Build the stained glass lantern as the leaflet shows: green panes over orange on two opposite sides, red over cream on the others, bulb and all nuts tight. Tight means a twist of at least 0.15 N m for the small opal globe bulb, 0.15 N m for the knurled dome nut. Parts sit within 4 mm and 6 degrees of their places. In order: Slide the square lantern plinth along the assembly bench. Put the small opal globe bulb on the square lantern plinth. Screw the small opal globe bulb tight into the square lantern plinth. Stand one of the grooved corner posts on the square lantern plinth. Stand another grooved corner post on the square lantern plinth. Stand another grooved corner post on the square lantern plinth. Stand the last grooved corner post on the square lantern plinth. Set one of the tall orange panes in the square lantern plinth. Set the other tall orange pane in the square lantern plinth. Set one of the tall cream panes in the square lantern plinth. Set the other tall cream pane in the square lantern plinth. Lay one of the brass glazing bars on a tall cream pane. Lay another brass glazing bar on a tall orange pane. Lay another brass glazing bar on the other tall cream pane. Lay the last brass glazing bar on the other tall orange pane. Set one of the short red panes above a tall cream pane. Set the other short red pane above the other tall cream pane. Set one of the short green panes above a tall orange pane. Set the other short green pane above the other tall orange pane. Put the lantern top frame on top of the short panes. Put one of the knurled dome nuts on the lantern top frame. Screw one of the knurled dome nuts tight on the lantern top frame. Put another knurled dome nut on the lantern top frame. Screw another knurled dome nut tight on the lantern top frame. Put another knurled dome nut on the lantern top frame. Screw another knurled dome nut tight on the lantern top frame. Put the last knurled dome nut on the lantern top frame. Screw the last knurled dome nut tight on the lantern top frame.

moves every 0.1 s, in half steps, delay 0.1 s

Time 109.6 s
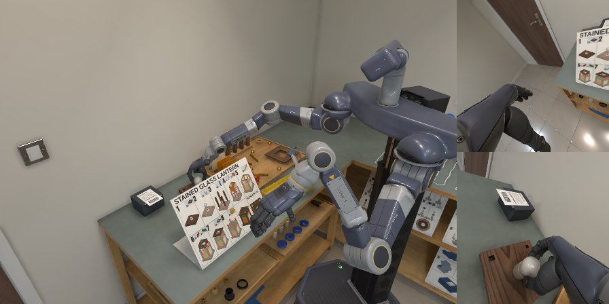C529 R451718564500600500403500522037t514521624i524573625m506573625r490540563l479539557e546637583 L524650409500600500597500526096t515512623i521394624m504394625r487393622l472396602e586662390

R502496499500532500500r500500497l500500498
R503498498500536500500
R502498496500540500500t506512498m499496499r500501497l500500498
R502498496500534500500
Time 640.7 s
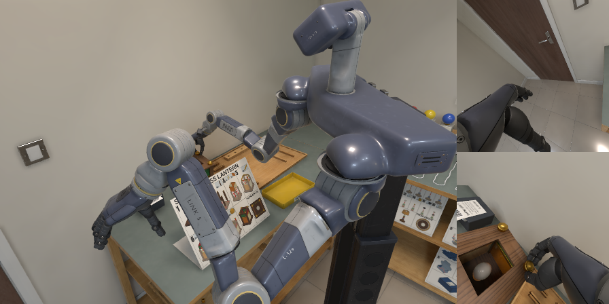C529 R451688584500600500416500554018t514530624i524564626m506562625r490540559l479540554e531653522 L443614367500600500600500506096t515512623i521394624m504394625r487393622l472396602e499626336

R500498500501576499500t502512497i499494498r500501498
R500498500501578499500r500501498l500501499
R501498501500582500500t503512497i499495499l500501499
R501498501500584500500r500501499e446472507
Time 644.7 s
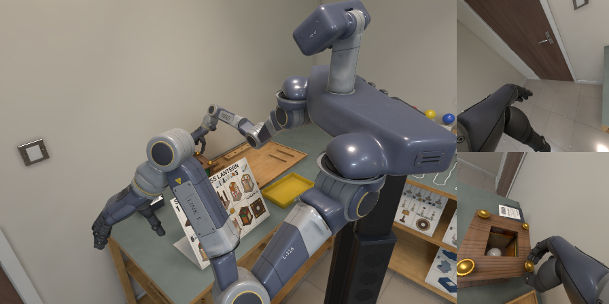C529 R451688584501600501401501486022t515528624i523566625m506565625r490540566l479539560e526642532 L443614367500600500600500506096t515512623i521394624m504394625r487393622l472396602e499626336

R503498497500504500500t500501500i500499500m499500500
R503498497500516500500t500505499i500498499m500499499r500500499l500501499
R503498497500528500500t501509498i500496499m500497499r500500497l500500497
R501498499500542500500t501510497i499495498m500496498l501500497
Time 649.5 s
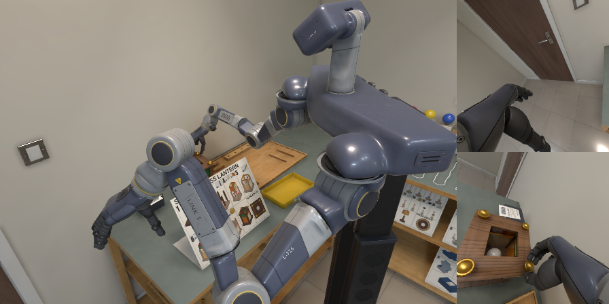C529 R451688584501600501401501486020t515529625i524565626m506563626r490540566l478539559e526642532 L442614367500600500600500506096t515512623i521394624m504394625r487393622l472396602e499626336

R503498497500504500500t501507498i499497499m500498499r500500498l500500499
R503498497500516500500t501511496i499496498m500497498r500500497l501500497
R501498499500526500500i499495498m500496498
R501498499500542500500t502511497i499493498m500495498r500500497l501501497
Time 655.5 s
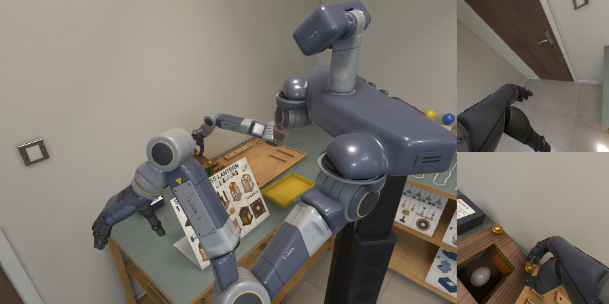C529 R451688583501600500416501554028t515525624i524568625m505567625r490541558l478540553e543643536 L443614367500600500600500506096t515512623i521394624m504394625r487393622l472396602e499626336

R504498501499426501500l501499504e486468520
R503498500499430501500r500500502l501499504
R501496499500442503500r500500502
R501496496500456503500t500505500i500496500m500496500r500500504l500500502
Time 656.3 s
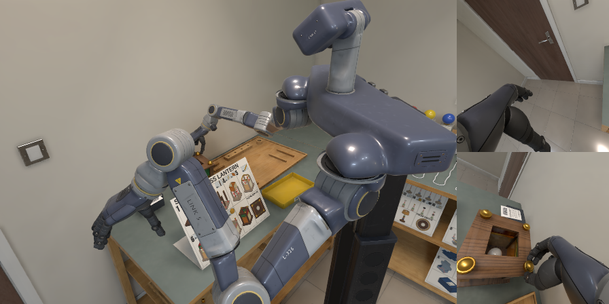C529 R451688584500600500401500484020t515529625i524565626m506564625r490540566l478539560e535633541 L443614367500600500600500506096t515512623i521394624m504394625r487393622l472396602e499626336

R501498499500512500500t501511497i499496499m500498499r500500497l501500497
R501498499500522500500t501511497i499495498m500497499
R504498498500536500500t501511497i499494498m500497499r500500497l501500497
R503498497500546500500i499493498m500497499r500500497l501500497e531518494
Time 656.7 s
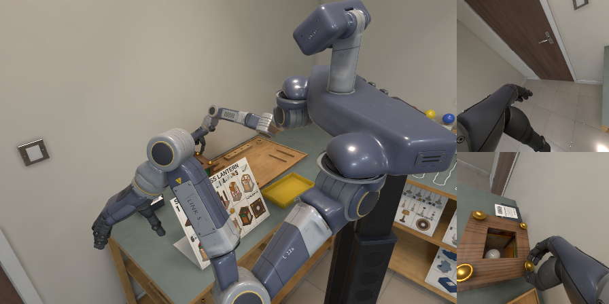C529 R451688584500600500400500497018t514531624i524565625m506562624r490540563l479539557e537635541 L443614367500600500600500506096t515512623i521394624m504394625r487393622l472396602e499626336

R501496499501552501500t503510497
R501496499501554501500t503508498i499494499m500498500r500500497l500500498
R501496499500558500500t503507498i499495499l500500498
R501496499500560500500t503509498r500501497l500501498
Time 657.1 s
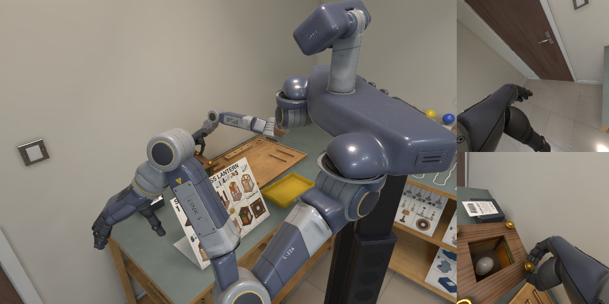C529 R451688584500600500407500536017t514531624i524565625m506562624r490540560l479539554e544639539 L443614367500600500600500506096t515512623i521394624m504394625r487393622l472396602e499626336

R500498500500562500500t503510497i499494498m500498499l500501498
R499498499500564500500t503511497
R500496497500566500500t503512497r500501499l500501499e473504494
R500498500500570500500
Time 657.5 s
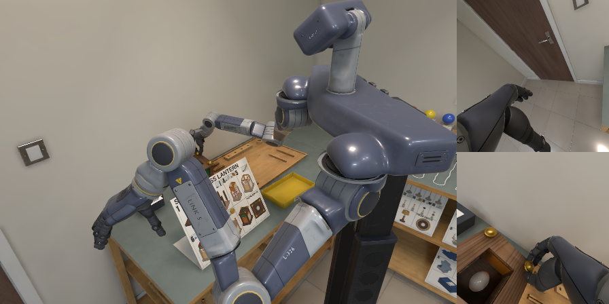C529 R451688584500600500434500575017t514530624i524563625m506561624r490541557l479540552e543643536 L443614367500600500600500506096t515512623i521394624m504394625r487393622l472396602e499626336

R500498500501576499500t504512497r500501499l500501499
R500496500501582499500r499501499l500501499
R500496500500586500500t505512497e421476496
R499498501500586500500r500501499
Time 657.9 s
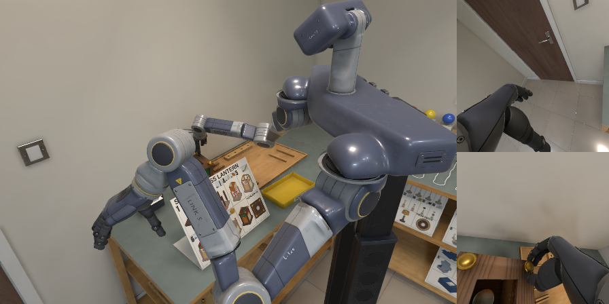C529 R451688583500600500486500599017t513530624i523563625m506561624r490542556l478542551e533643534 L443614367500600500600500506096t515512623i521394624m504394625r487393622l472396602e499626336

R500496503501578499500t506512497
R501496501500568497500
R501496501499556499500
R501496501500542500500
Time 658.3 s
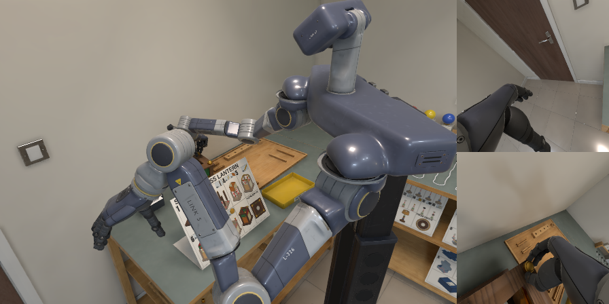C529 R451688583500600499540500592017t513529624i523563625m506561624r490543556l478542551e516636531 L443614367500600500600500506096t515512623i521394624m504394625r487393622l472396602e499626336

R503496503500526500500
R503496503500516500500
hold
hold
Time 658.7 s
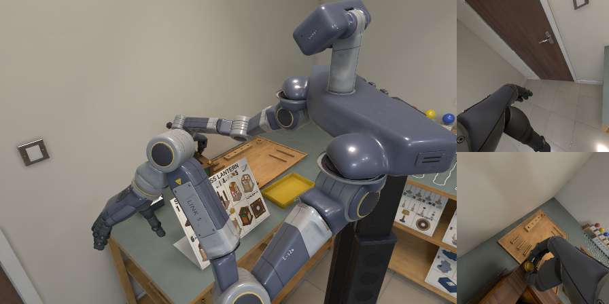C529 R451688583500600500556500583017t513529624i523563625m506561624r490543556l478542551e509632529 L443614367500600500600500506096t515512623i521394624m504394625r487393622l472396602e499626336

R503498500t507513497m499499500
hold
hold
hold
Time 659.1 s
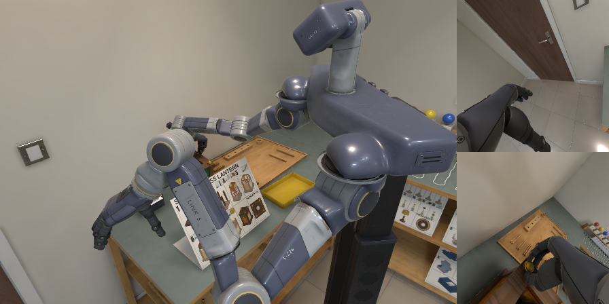C529 R451688583500600500556500583017t514530624i523563625m506561624r490543556l478542551e508632529 L443614367500600500600500506096t515512623i521394624m504394625r487393622l472396602e499626336

R503498503500496500500t506510497i499496499
R503498506500492500500t502504499i500498500
R503496506499482499500t500499500i500501500m500501500
R503498503499468499500t500499500i500502500m500502500
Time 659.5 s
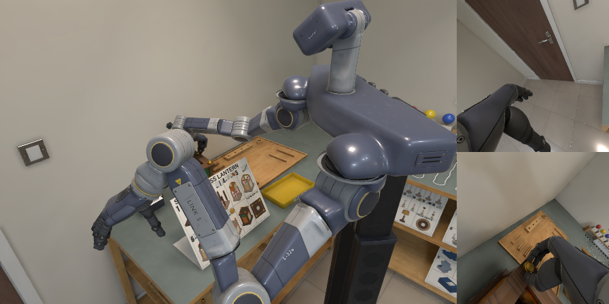C529 R451688583500600500554500584018t514529624i523563625m505561624r490543556l478542551e509632529 L443614367500600500600500506096t515512623i521394624m504394625r487393622l472396602e499626336

R504498501500446500500t501498500i500504500m500504500
R504500498500424500500i500502500
R504500498499406499500e592538513
R506500497499396499500m500501500
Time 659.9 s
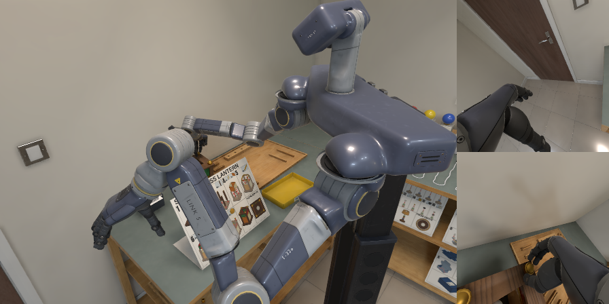C529 R451688584500600500508500600026t514525625i523566625m505564624r490543556l478542551e522640532 L442614367500600500600500506096t515512623i521394624m504394625r487393622l472396602e499626336

R504500496500396500500e582518509
R503498497499400501500
R501498499499408501500m500501501r500499502l500499501
R501500499500414500500i500501500m500502501
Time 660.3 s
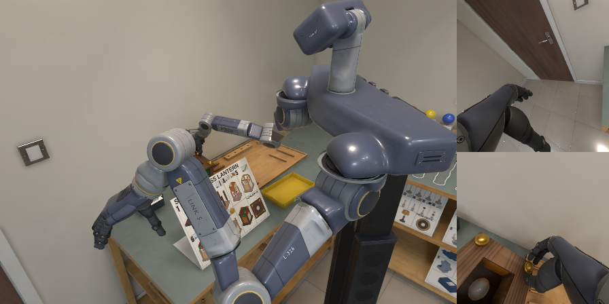C529 R451688584501600500437500578025t514525625i523566625m505565624r490543556l478542551e540644534 L443614367500600500600500506096t515512623i521394624m504394625r487393622l472396602e499626336

R503498500500418500500m501502501r500498506l501498505
R504498498499422501500m501502501r500499504l501499503
R504498498499426501500t501500500i500501500r500499507l501499506
R501496499499430501500m500501500
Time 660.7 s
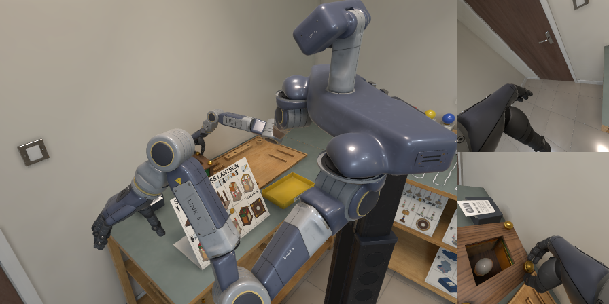C529 R451688584501600501404501528027t515526624i523567625m506567625r490541561l479540555e543640538 L443614367500600500600500506096t515512623i521394624m504394625r487393622l472396602e499626336

R501496499499442501500
R500496497500456503500t500505500i500497501m500495500r500500502l500500502
R503496497500472503500
R503498497500484500500t500505500i500496500m500495500
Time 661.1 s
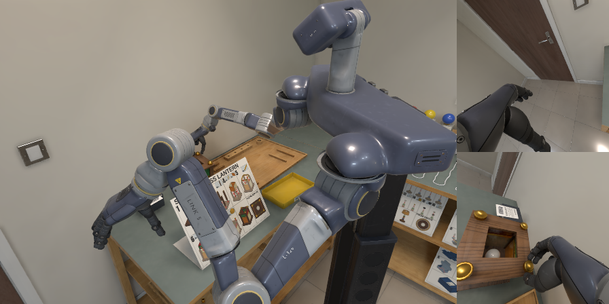C529 R451688584500600500401500489023t515528625i523567626m506565625r490540566l479539559e537635540 L442614367500600500600500506096t515512623i521394624m504394625r487393622l472396602e499626336

Rt500502499i500499499m500500499
R503498497500504500500t500506498i500497499m500499499r500500498l500500499e500496506
R503498497500514500500t501510497i500495498m500497498r500500497l500500497
R501496499500522500500t501511497l501500497
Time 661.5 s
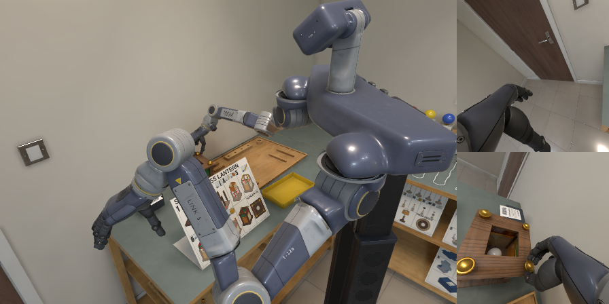C529 R451688584500600500401500487019t515530624i524565625m506563625r490540565l479539559e535633541 L443614367500600500600500506096t515512623i521394624m504394625r487393622l472396602e499626336

R503498500500534500500i499494499m500496499r500500497
R501496499500546500500r500500497l501501498
R503496497500552500500l500500498
R501496499501554501500i499494498r500500497l500500498
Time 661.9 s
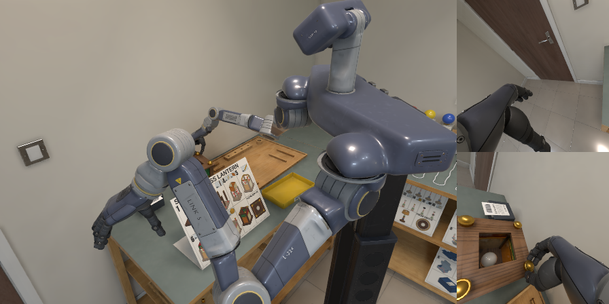C529 R451688584501600500401501511017t514531624i524565625m506562624r491540562l479540556e541637540 L443614367500600500600500506096t515512623i521394624m504394625r487393622l472396602e499626336

R501496499501558501500l500500498e514514491
R501498499500560500500t503511497r499500497l500501498
R500498500500562500500
R500496500500564500500
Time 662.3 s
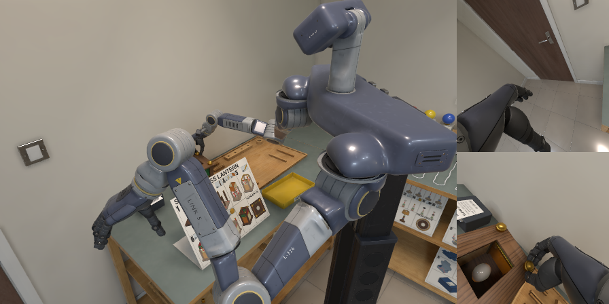C529 R451688584500600500417500556017t515530624i524564625m506561624r490540558l479540553e544641537 L443614367500600500600500506096t515512623i521394624m504394625r487393622l472396602e499626336

R500496500500566500500r500501498l500501498
R500498500500570500500e463500495
R500496500500576500500
R501496501501582499500i499496499r500502499
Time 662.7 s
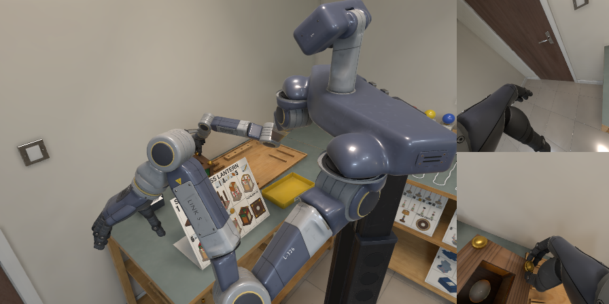C529 R451688583500600500456500590018t514530624i524563625m506561624r490541556l478541551e539643535 L443614367500600500600500506096t515512623i521394624m504394625r487393622l472396602e499626336

R500498503501586499500
R500496503501586499500e414468492
R501496501500578500500
R503496503500570500500t506512497
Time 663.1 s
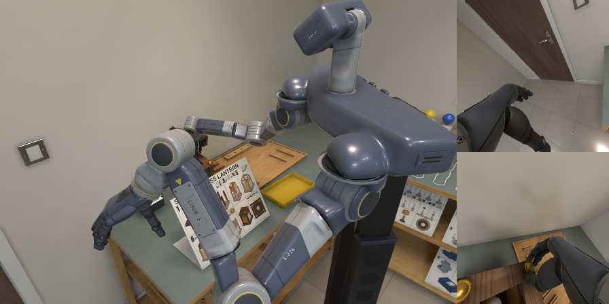C529 R451688583500600500517500599018t513529624i524563625m506561624r490543556l478541551e524640533 L443614367500600500600500506096t515512623i521394624m504394625r487393622l472396602e499626336

R503496503499556499500
R503496503500542497500
R503496503500528500500
R503496503500516500500
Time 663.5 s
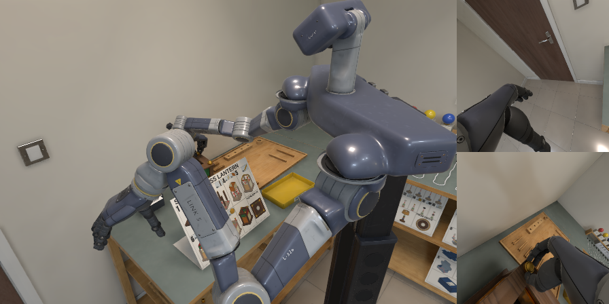C529 R451688583500600500550500586018t513529624i524563625m506561624r490543556l478541551e511633530 L443614367500600500600500506096t515512623i521394624m504394625r487393622l472396602e499626336

hold
hold
R503498500
hold
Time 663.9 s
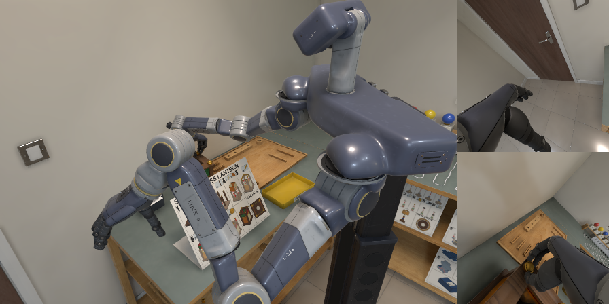C529 R451688583500600500556500583018t514529624i524563625m506561624r490543556l478541551e508631529 L443614367500600500600500506096t515512623i521394624m504394625r487393622l472396602e499626336

Rt506513497i499497499
hold
Rt505511497
R503498503500498500500t502504499i500499500m500499500
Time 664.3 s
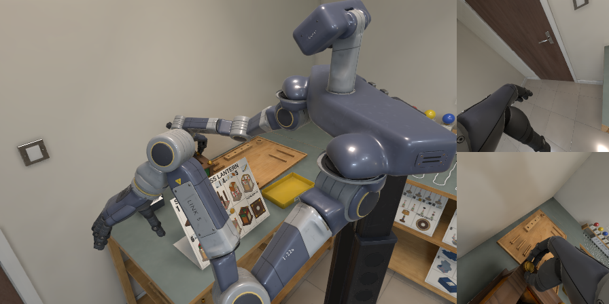C529 R451688583500600500556500583018t515529624i523563625m506561624r490543556l478541551e508631529 L443614367500600500600500506096t515512623i521394624m504394625r487393622l472396602e499626336

R504498504499494499500t499499500i501500500m500501500
R504498504499484499500t500498500i500502500m500502500
R504498501499472499500t500498500i500504500m500504500
R504498498499454499500i500503500
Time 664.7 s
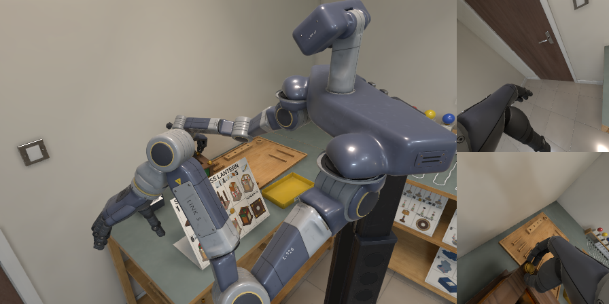C529 R451688584500600500549499587023t514525625i524564625m506562624r490543556l478541551e510633529 L442614367500600500600500506096t515512623i521394624m504394625r487393622l472396602e499626336

R504500498499436501500
R504500498499420501500t500500499
R504498496500408500500e588530512
R503498497500406500500t500501499
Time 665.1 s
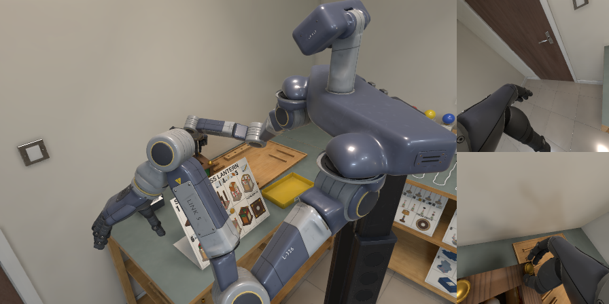C529 R451688584501600500498500600027t514524624i524567625m506565625r490543556l478541551e524641532 L443614367500600500600500506096t515512623i521394624m504394625r487393622l472396602e499626336

R503500497499408501500t500501500
R501500496499412501500m500502500r500499502l500499501
R501498499500418500500i500501500m500503500r500497503l501498503e540492516
R501498499500424500500r500498506l501498505
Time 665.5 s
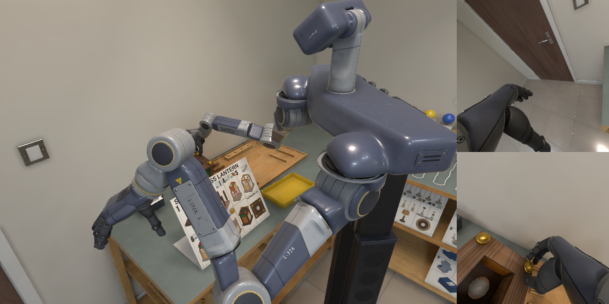C529 R451688584501600500436500577026t514525624i524567625m506566625r490542557l478541551e540644534 L443614367500600500600500506096t515512623i521394624m504394625r487393622l472396602e499626336

R503498500499428501500r500499504
R501498499499436501500t501500500i500501500r500500503
R501496499499446501500t501502501i500499501m500499501r500500505l500500504
R501496499499460501500t501504501i500496501m500496501l500500504
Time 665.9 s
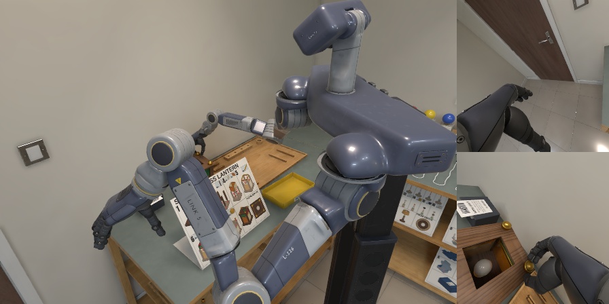C529 R451688584501600501406501535028t515525624i524568625m506568625r490540562l479539556e544641537 L443614367500600500600500506096t515512623i521394624m504394625r487393622l472396602e499626336

R501496499499476501500t500505500
Rm500498500
R503498497500502500500t500506499i499496499m500498499r500500499
R503498497500514500500t501510497i499495498m500497498r500500497l500500498
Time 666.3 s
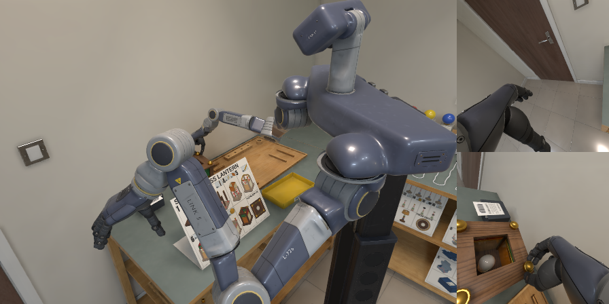C529 R451688584500600500402500521021t515528625i524565626m506564626r490540566l479539560e542639539 L443614367500600500600500506096t515512623i521394624m504394625r487393622l472396602e499626336

R504498498500526500500t501511497i499494498m500496498l501500497e510504498
R503498500500538500500i499493498m500496499r500500497
R501498499500548500500r500500497l501501497
R501498499501552501500t502507498i499494498m500499500r500500497
